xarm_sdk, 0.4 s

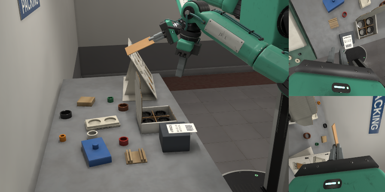R 573 -200 1158, 92 0 -38, 38 0 92, 2. L 561 299 1152, 19 -10 -98, -47 -88 0, 15. Base. Camera 841 1318 1494, -14 -92 -38, -99 16 -2
right.set_servo_cartesian([572.6, -199.5, 1157.6, 112.6, 0.2, 89.9])
right.set_gripper_position(13)
left.set_servo_cartesian([561.4, 298.7, 1151.8, 179.9, -12.5, -28.3])
left.set_gripper_position(119)
base.move(0.0, 0.0, 0.0)

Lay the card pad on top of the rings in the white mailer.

right.set_servo_cartesian([574.3, -145.4, 1162.0, 112.6, 0.3, 89.9])
right.set_gripper_position(0)
left.set_servo_cartesian([561.9, 298.2, 1151.5, 179.8, -12.5, -28.3])
